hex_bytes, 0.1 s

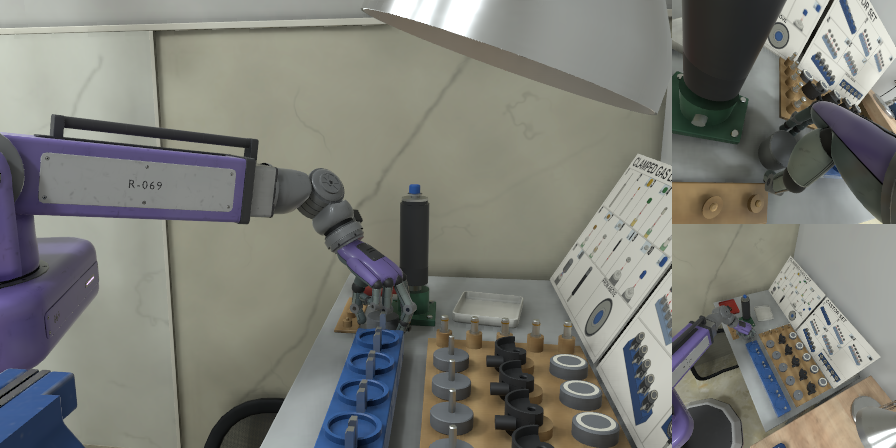R 71 372 995, 0 100 0, 83 0 -55, 62, tips 15 9 122, 24 86 123, 6 86 123, -9 32 78, -18 32 70. Camera 392, 0 21 98, 100 1 0

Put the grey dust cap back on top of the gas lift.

8008008008008008006D880081A8008007E68008007E6800800800800800800800
